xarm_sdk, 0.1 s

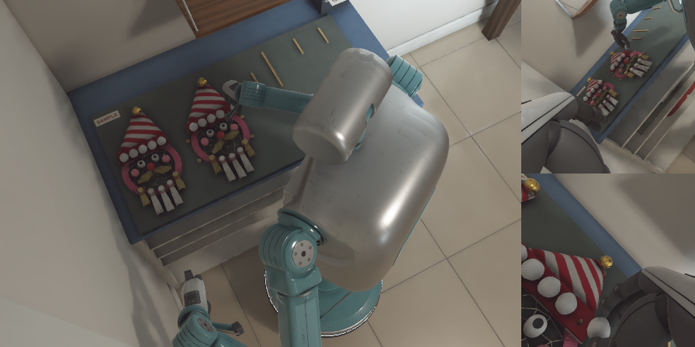R 496 -169 73, 0 0 -100, 90 -44 0, 21, tips 15 26 124, 24 62 126, 6 62 125. L 180 410 281, 0 0 -100, -77 64 0, 96, tips 15 12 123, 21 -106 124, 4 -106 125. Base. Camera -78 497 1553, 23 -32 -92, -84 -55 -2
right.set_servo_cartesian([496.2, -169.1, 73.0, -179.8, 0.2, 64.0])
right.set_gripper_position(186)
right.move_thumb(15.4, 25.9, 124.2)
right.move_index(24.2, 61.8, 125.6)
right.move_middle(6.1, 62.0, 125.2)
left.set_servo_cartesian([179.6, 409.6, 281.0, 179.9, 0.0, -129.9])
left.set_gripper_position(850)
left.move_thumb(15.2, 12.0, 123.1)
left.move_index(21.2, -105.7, 124.2)
left.move_middle(4.1, -106.2, 125.3)
base.move(0.0, 0.0, 0.0)

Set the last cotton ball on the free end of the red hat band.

right.set_servo_cartesian([511.3, -158.7, 63.6, -180.1, -0.3, 61.3])
right.set_gripper_position(52)
right.move_thumb(16.6, 34.1, 122.5)
right.move_index(23.2, 56.3, 123.9)
right.move_middle(6.5, 59.7, 124.3)
left.set_servo_cartesian([179.4, 409.5, 280.8, 179.9, 0.0, -129.9])
